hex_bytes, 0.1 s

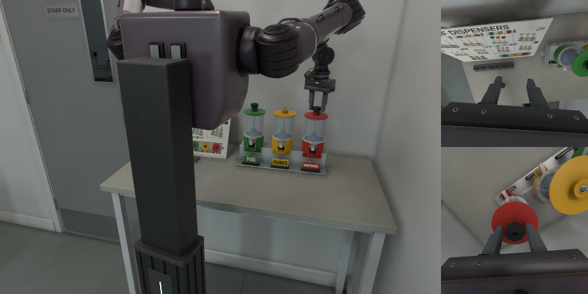R 393 353 1219, -1 100 -1, -72 0 69, 42. L -81 231 1387, 0 100 0, 90 0 -44, 45. Base. Camera 1491, -1 39 92, 100 2 0

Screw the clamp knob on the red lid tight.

7FD7FC804802802736FC3800800800800800800982800800800
